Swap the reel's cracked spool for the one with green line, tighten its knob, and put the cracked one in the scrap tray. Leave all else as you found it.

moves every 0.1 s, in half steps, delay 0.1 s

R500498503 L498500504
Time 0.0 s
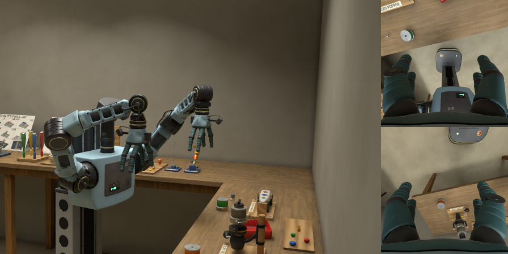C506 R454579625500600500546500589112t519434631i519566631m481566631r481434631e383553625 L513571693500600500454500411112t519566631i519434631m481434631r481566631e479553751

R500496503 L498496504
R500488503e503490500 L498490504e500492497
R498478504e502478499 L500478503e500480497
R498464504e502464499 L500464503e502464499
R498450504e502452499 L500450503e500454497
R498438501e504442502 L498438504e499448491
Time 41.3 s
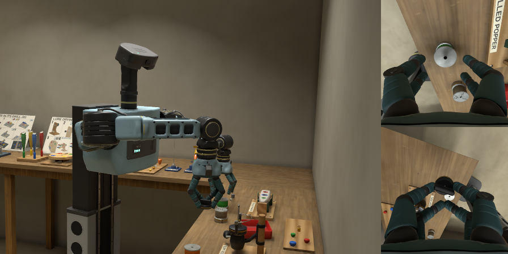C506 R513591558500600500400500495025t518479630i519520631m481506626r481494626e439536536 L541631734500600500589500454062t519538631i519460631m481460631r481539631e478554773

Rt500515495i499474488 L501570502t500493499i500511499m500511499r500489499e529506496
L498556501t500497500i500504500m500504500r500495500
L497534500t500501500i500501500m500501500r500501500
Lt500503501
L497506500i500497500r500504500
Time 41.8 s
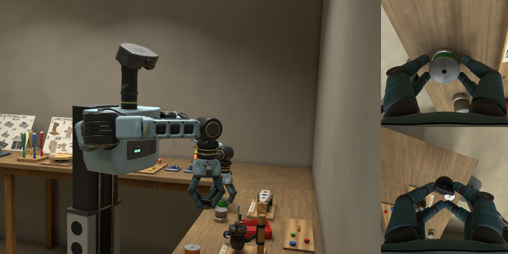C506 R513591559500600500400500495025t518479630i519520631m481506626r481494626e439536536 L541642735500600500589500454055t519536631i519465631m481464631r481536631e483554772

hold
Lm500499500
hold
Lt500494500i500506500m500506500r500494500
L497498500500498500500t500488500i500512500m500512500r500488500
L497498500500494500500t500488500i500512500m500512500r500488500
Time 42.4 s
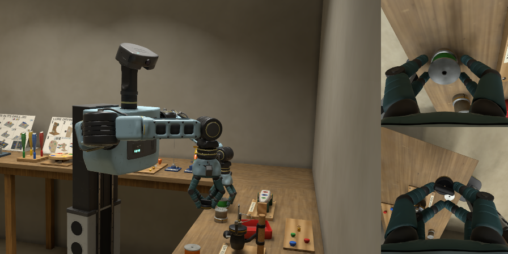C506 R513591558500600500400500495025t518479630i519520631m481506626r481494626e439536536 L541642735501600500589500454048t519532631i519467631m481468631r481533631e483554772

L497498500500492500500t500488500i500512500m500512500r500488500
L497498500500492500500t500498500i500502500m500502500r500498500
L497498500500492500500t500493497i500510497m500511497r500490497
L499500498500492500500t500488495i500520493m500520493r500481494
L500500500500490500500t500484494i500524491m500525491r500477492
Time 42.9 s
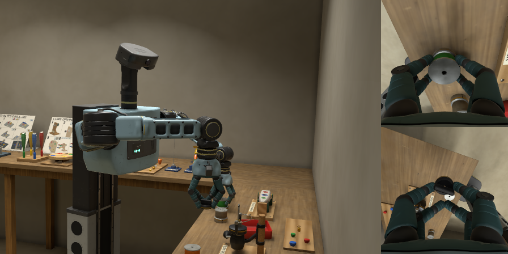C506 R513591558500600500400500495025t518479630i519520631m481506626r481494626e439536536 L541642735500600500591500459035t519525631i519474631m481474631r481525631e483554772

L499494498500492500500
L498468497t499486496m500523492
L498440487
L499418447e503500500
L500412404e537506493
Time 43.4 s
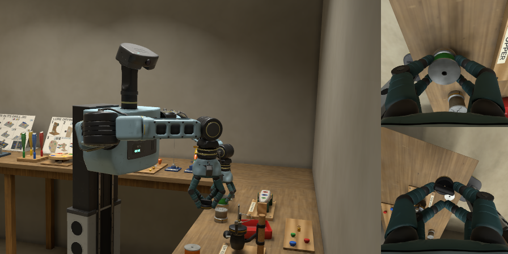C506 R513591559500600500400500495025t518479630i519520631m481506626r481494626e439536536 L541635732500600500593500462034t519525630i519475630m481475631r481525631e481554773

L502418366
L503428346500502500500
L503436336500504500500
L501440332
L499440331500504500500
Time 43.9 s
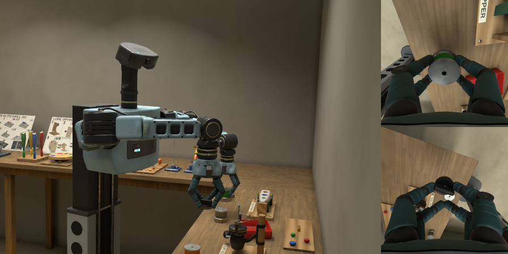C506 R513591558500600500400500495025t518479630i519520631m481506626r481494626e439536536 L543621704501600501592500461034t519525630i519475630m481475631r481525631e502552767

L494440330
L495438329498504501500
L495440329497504500500
L497440327497504500500e612452354
L497440327497504500500e593450345
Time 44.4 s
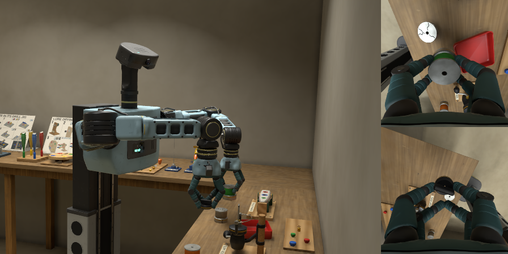C506 R513591558500600500400500495025t518479630i519520631m481506626r481494626e439536536 L543610671501600501591500459034t519525630i519475630m481475631r481525631e529545745

L497438327
L498438329497504500500
L500438328497504500500
L498440329
L498446332497504500500
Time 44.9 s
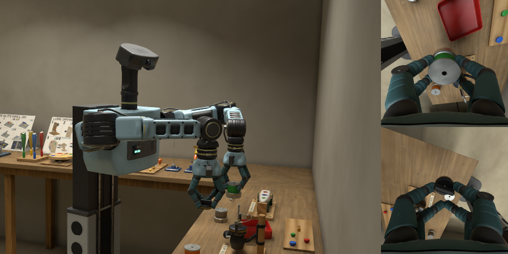C506 R513591558500600500400500495025t518479630i519520631m481506626r481494626e439536536 L543598638501600502590500457034t519525630i519475630m481475631r481525631e540537714

L496454340
L498468359497504500500
L500480380
L501494408
L500502434497502500500
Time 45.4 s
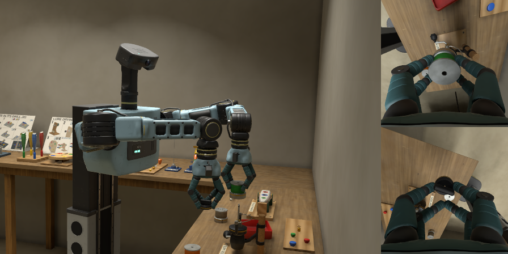C506 R512591558500600500400500495025t518479630i519520631m481506626r481494626e439536536 L543592611500600502589500455034t519525630i519475630m481475631r481525631e538535687

L499504461
hold
hold
hold
hold
hold
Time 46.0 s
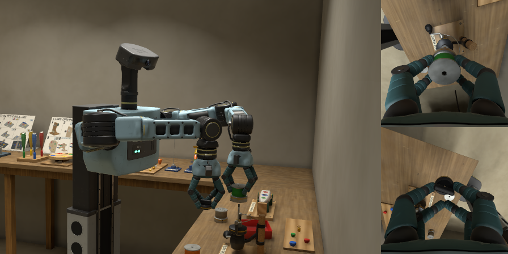C506 R512591558500600500400500495025t518479630i519520631m481506626r481494626e439536536 L543593606500600501589500454034t519525630i519475630m481475631r481525631e537536682

hold
L501498504
hold
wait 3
L499508506
Rt500515496i499474488 L499518506
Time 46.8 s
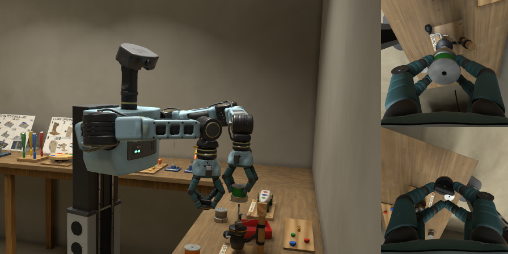C506 R512591558500600500400500495025t518479630i519520631m481506626r481494626e439536536 L544593606500600500589500454034t519525630i519475630m481475631r481525631e537536683

L499526506
L499528506
Ri499475488 L500534503
Ri499475489 L498540504
Ri499475489 L498550504
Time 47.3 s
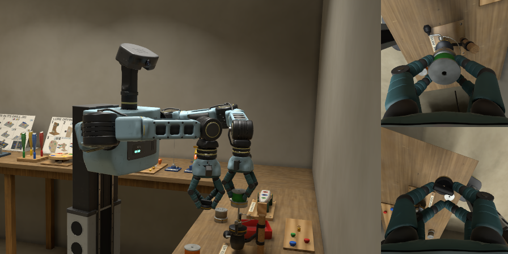C506 R512591558500600500400500495025t518478631i519520630m481506626r481494626e439536536 L544599606500600501589500454034t519525630i519475630m481475631r481525631e538539683

Ri499475489 L498556504
Rt500516495i499475489 L500556503
Ri499475489 L500552503
Ri499475489 L500542503e499514496
Ri499475489 L498532504
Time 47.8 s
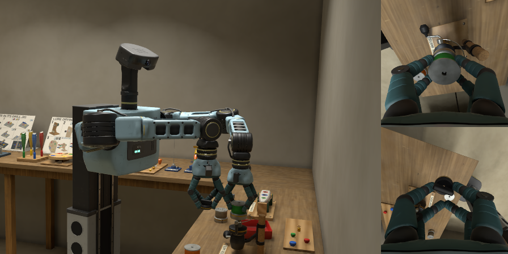C506 R512591558500600500400500495025t518478631i519520630m481506626r481494626e439536536 L544610606500600501589500454034t519525630i519475630m481475631r481525631e538543682

Ri499475489 L498520504
Ri499475489
Ri499475489
Ri499475489
Ri499475489
Ri499475489
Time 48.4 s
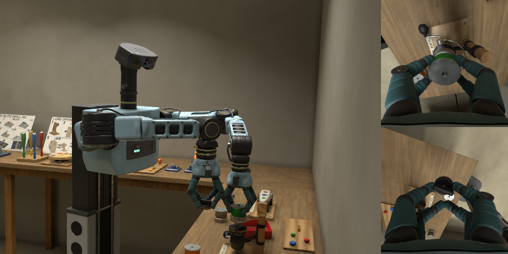C506 R512591558500600500400500495025t518478631i519520630m481506626r481494626e439536536 L544610606501600500589499454033t519525630i519475630m481475630r481525630e538543682

Ri499475489 L500512503500506500500
Ri499475489 L500512503501532502500
Ri499476489 L500512503501556502500
Ri499476489 L501512504501554502500
Ri498476489 L501512504500536500500
Ri498476489
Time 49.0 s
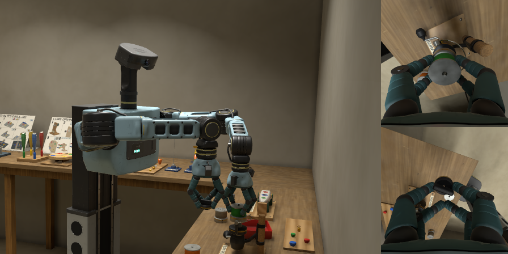C506 R512591558500600500400500495025t518478631i519520630m481506626r481494626e439536536 L544611606500600500576500435033t519525630i519475630m481475630r481525630e538544682

Ri498476489
Rt501517494i498476489
Ri498476489
Ri498476489 L500512503501506502500
Rt500516495i498476489 L500512503501532502500
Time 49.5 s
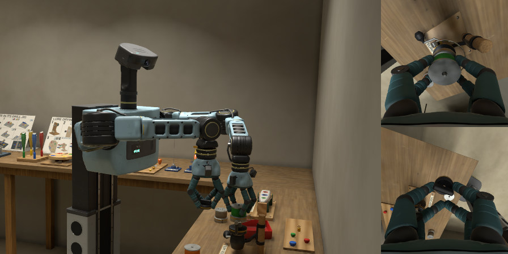C506 R512591558500600500400500495025t519478631i519520630m481506626r481494626e439536536 L544611606501600500573499432033t519525630i519475630m481475630r481525630e538544682

Ri499475489 L500512503501556502500
Ri499476489 L500512503500554500500
Ri499476489 L500512503500536500500
hold
L498502504
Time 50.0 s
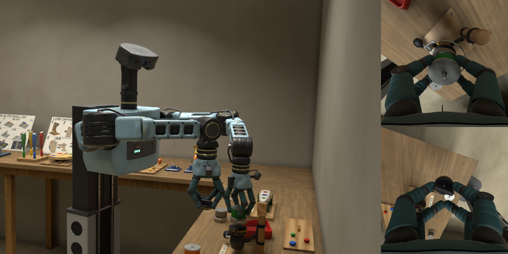C506 R513591558500600500400500495025t519478631i519520630m481506626r481494626e439536536 L544612606500600500553500415034t519525630i519475630m481475630r481525630e538545682

hold
hold
R503500508 Lt500489497i500517495m500517495r500483495
R505500514499502498500 L500500503500496500500t500496499i500506499m500506499r500494499
R508500519 Lt500501500i500499500m500499500r500501500
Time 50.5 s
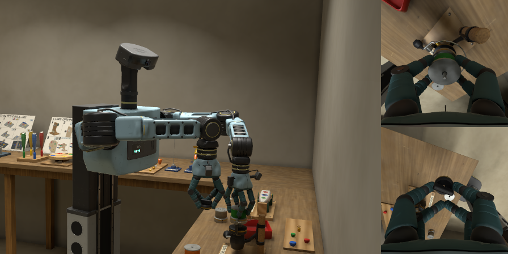C506 R513591559500600500400500495025t519478631i519520630m481506626r481494626e439536536 L544612606500600500552500414034t519525630i519475630m481475631r481526631e538545682

R510500520500502500500 L500494503500494500500t500503500i500497500m500497500r500503500
R511500522500502500500 L498470504t500505500i500495500m500495500r500505500
R511500522500502500500 L497442510500496500500t500518500i500482500m500482500r500517500
R511498522 L494428546500492500500t499517500i500482500m500480499r500518500
R513498528500504500500 L491436587500488500500t499512500i500488500m500487500r500513500
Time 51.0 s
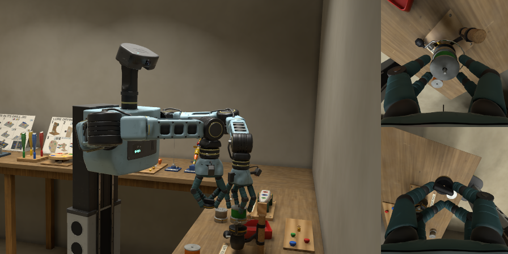C506 R515592562500600500400500497025t519478631i519520630m481506626r481494626e442536537 L544605608500600500555500416063t519540631i519461631m481461631r481539631e539541684

R531500561500506500500 L488468631500484500500i500495500m500495500r500505500
R555502598500510500500 L488504659500480500500
R575506629500512500500e606488562 L486532673501478502500e504504660
R585506643500514500500 L486548677501474502500
R586506648500516500500 L484556676501472502500
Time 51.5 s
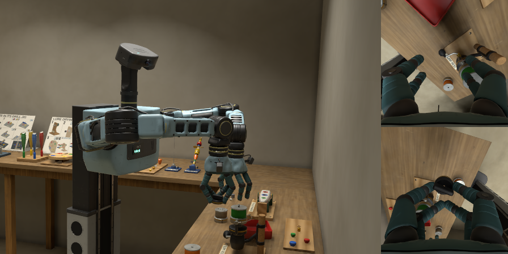C506 R526592579500600500400500503025t519478631i519520630m481506626r481494626e457534545 L542605636501600499565499424072t518544631i519456631m481456631r481544631e541540712

R584506649500516497500 L481558676501472502500
R580512642500516497500 L478558676503472500500
R573520630500514497500 L480558674503470500500
R557536604500514497500 L487558667502470503500
R542548576500512497500 L491556656501472502500
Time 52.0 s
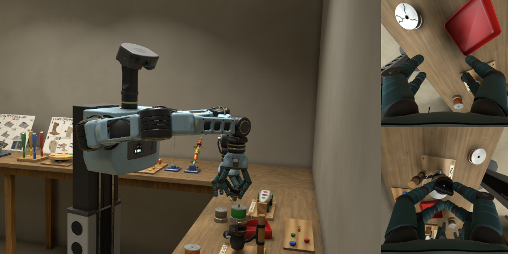C506 R541595606500600500401500513025t519478631i519520630m481506626r481494626e476535565 L540616670501600499579499438072t518544631i519456631m481456631r481544631e529546745

R524552544 L496548638503474500500
R511546519 L493540618503476500500
R501538504 L486532594503478500500
R499528498502506499500 L478524572503482500500
R502518496502530499500 L481514546503488500500
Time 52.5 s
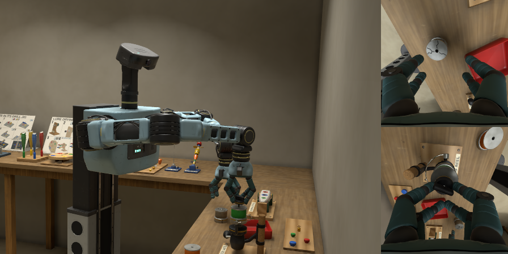C506 R545604611500600500401500517025t519478631i519520630m481506626r481494626e480540570 L538624692500600499587499451072t518544631i519456631m481456631r481544631e511551762

R508508497502558499500t499517494
R511504495500580500500 L494502509
R513500493500586500500 L497500502500498500500
R509500496500566500500
hold
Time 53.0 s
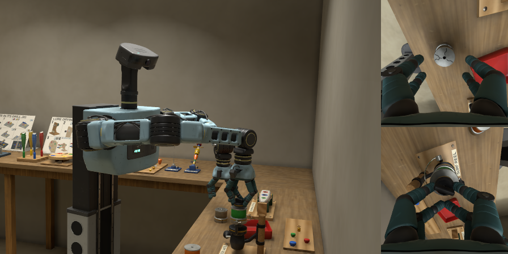C506 R546605610500600500418500558025t518479631i519521630m481506626r481494626e481540572 L537625695500600500589500454072t518544631i519456631m481456631r481544631e508552764

hold
hold
hold
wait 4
L499500498
hold
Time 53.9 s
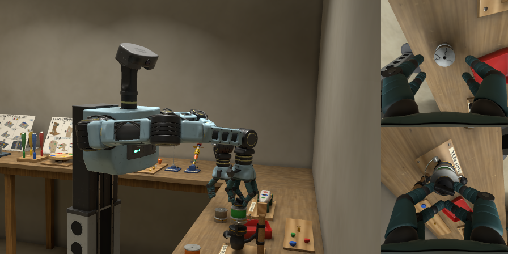C506 R547605610500600500423500564025t518479631i519521630m481506626r481494626e481540572 L537625695500600500589500454072t518544631i519456631m481456631r481544631e508552764

hold
hold
R498498501502502499500t500512497i500481493m500495498r500505498 L497524500t500494500i500506500m500505500r500495500
R500496500502504499500t500504499i500493498m500498499r500502499 L499550498
R500496500500506500500t500499500i500501500m500501500r500499500 L499572498t500494500m500505500r500495500
R500494500500506500500t500497500i500503500m500503500r500497500 L499576498t500498500i500502500m500502500r500498500
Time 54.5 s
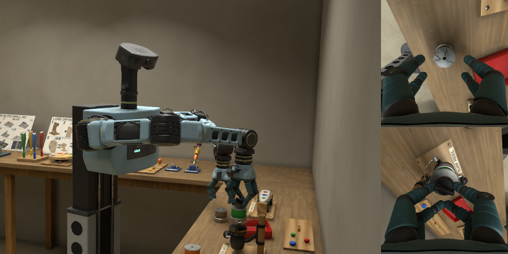C506 R547605610501600500424501565027t518479631i519521631m481506626r481494626e481540572 L537630695500600500589500454063t518539631i519460631m481459631r481540631e510552762

R498486501500506500500t500495500i500505500m500505500r500495500 L496570501t500494500i500509500m500509500r500491500
R497476500500500500500t500488500i500512500m500519503r500481503 L496556501t500499500i500502500m500503500r500498500
R495464496500486500500t500492500i500512500m500520504r500480504 L496536501t500495500i500508500m500508500r500492500
R493458493500466500500i500506500m500518504r500482504 Lt500502500i500498500m500499500r500502500
R487458489500434500500i500501500m500511502r500489502 Lm500498500
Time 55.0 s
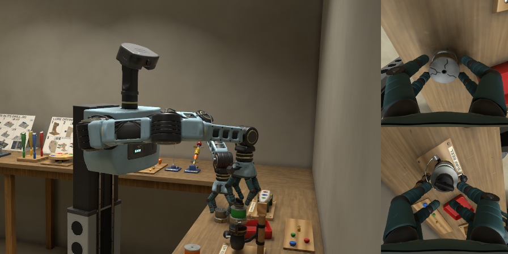C506 R547601610500600500423500564049t518468631i519533631m481523629r481477629e480538572 L537642695500600500589500454052t518534631i519466631m481466631r481534631e514553760

R484462484500406500500
R480468482500392500500
R480474482500394500500i500499500
R485484486500424500500m500501500r500499500
R489492491500456500500
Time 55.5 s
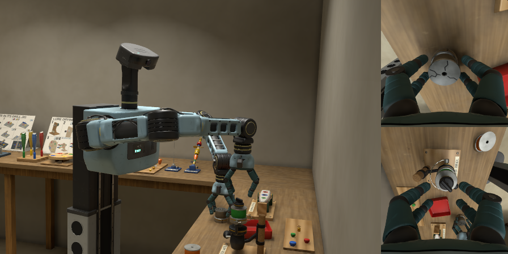C506 R544595607500600500400500508049t518468631i519533631m481531631r481469631e478537568 L537642695500600500589500454057t518537631i519464631m481463631r481537631e514553760

R495496496
hold
hold
hold
hold
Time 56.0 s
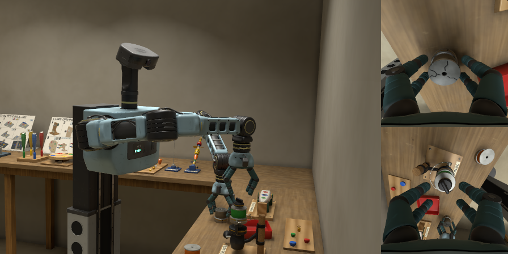C506 R544594607500600500400500495048t518468631i519533631m481531631r481469631e478537567 L537642695500600500589500454057t518537631i519464631m481463631r481537631e514553760

hold
R495500496 L496498498
R494500495
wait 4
Rt500502501i500499501m500500501r500500501
Rt500512503i500498503m500501504r500504504
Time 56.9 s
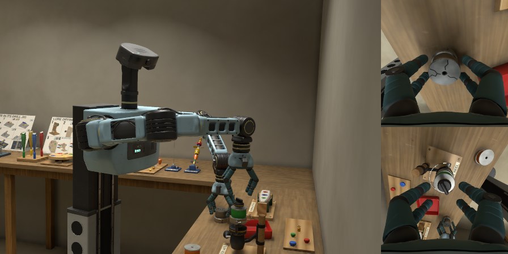C506 R544594606500600500400500495048t518468631i519532631m481531631r481469631e477537567 L537642695500600500589500454057t518537631i519464631m481463631r481537631e514553760

Rt500533502i500489507m500490507r500510507
Rt500550495i500481508m500481508r500518508
Rt500557482i500480506m500480505r500517505
Rt500539483m500485502
Rt500522487
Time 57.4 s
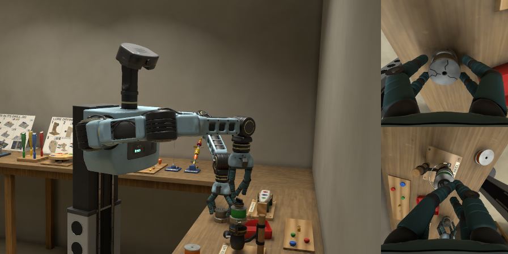C506 R544594606500600500400500495000t518518630i519528641m481514640r481485639e477537567 L537642695500600500589500454057t518537631i519464631m481463631r481537631e514553760

Rt500513490i500488499
Rt497508493i500481495m500496497r500504496
Rt491497498i500481486m500499487r500501486
Rt487486501i500482472m500500474r500499473
Rt487483502i500489470m500503472r500497470
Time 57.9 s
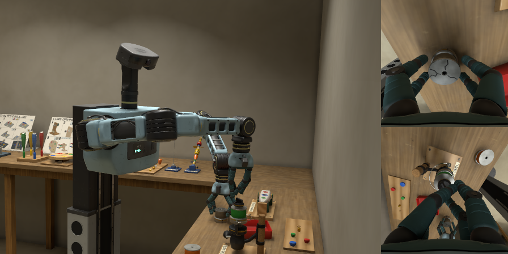C506 R544594606500600500400500495000t510513630i519521634m481508630r481491628e477537567 L537642695500600500589500454057t518537631i519464631m481463631r481537631e514553760

Rt492490500i500495476m500505479
Rt495492500i500499484r500497488
Rt498498500i500501493r500498495
Rt499499500i500500495m500502497
R500500503497500495500t499501500m500501497 Lt500490500i500510500m500510500r500490500
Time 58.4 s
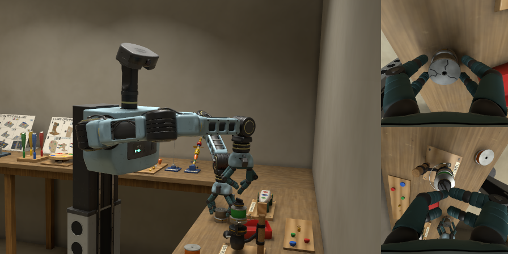C506 R544594606500600500400500495000t502500631i519514608m481512609r481487606e477537567 L537642695500600500589500454057t518537631i519464631m481463631r481537631e514553760

R508504511487500482500i500499498m500500497 L497498500500496500500t500488500i500512500m500512500r500488500
R516510518479500471500 L497498500500494500500t500488500i500512500m500512500r500488500
R517520520474500464500t499500500e501480512 L497498500500492500500t500489500i500511500m500512500r500488500
R513528515478500466500t499500501e503484510 L497498500500492500500t500497500i500505499m500505499r500495499
R507530510 L497498500500492500500t500492498i500514496m500514496r500486496
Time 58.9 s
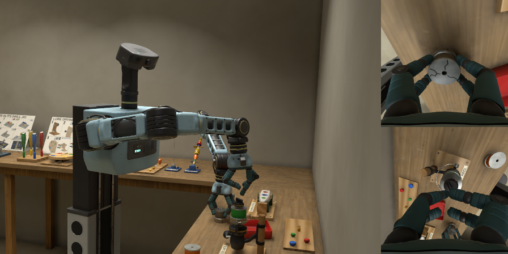C506 R547597609516598488401516495000t502501632i519513606m481512606r481487605e478534568 L537642695500600500591500457036t518526632i519473632m481473632r481526632e514553760

R502526496493500487500t500500501 L499500498502492499500t500486495i500524491m500524491r500478492
R500518476 L499498498502490499500t500489496i500518494m500518494r500483494
R493510459 L499488498t500491497i500516495m500516495r500485495
R477504455 L498464497500494500500
R458500466 L505440487500496500500i500515495m500515495
